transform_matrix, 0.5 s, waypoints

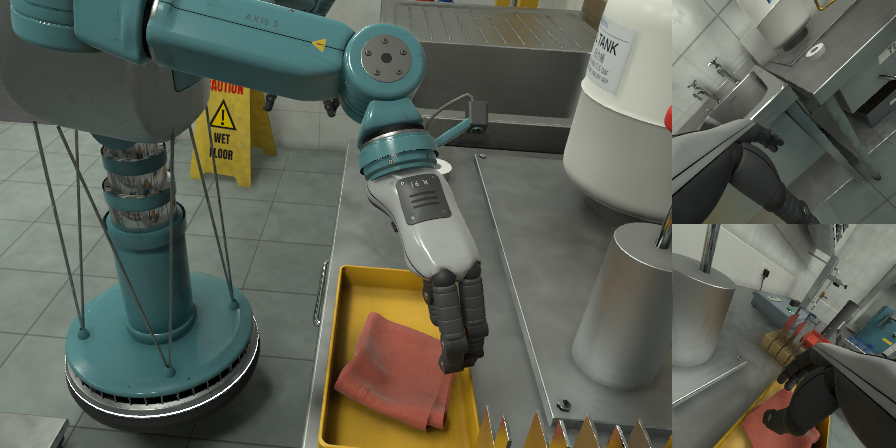R 554 -658 916, 20 -8 -98, 21 -97 12, 40, tips 15 19 124, 21 74 125, 4 75 126. L 345 -35 864, 0 0 -100, -100 0 0, 96, tips 15 12 123, 21 -106 124, 4 -106 125. Camera 474 -1013 1241, -5 84 -54, 100 8 4
right matrix: 0.958 0.209 0.197 0.554 0.228 -0.971 -0.076 -0.658 0.176 0.117 -0.977 0.916; gripper: 0.040; thumb: 0.015 0.019 0.124; index: 0.021 0.074 0.125; middle: 0.004 0.075 0.126
left matrix: 0.001 -1.000 0.000 0.345 -1.000 -0.001 0.000 -0.035 0.000 0.000 -1.000 0.864; gripper: 0.096; thumb: 0.015 0.012 0.123; index: 0.021 -0.106 0.124; middle: 0.004 -0.106 0.125

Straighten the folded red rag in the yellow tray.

right matrix: 0.985 -0.038 0.171 0.555 -0.025 -0.997 -0.074 -0.654 0.173 0.068 -0.983 0.900; thumb: 0.015 0.019 0.125
left matrix: 0.001 -1.000 0.000 0.345 -1.000 -0.001 0.000 -0.035 0.000 0.000 -1.000 0.863
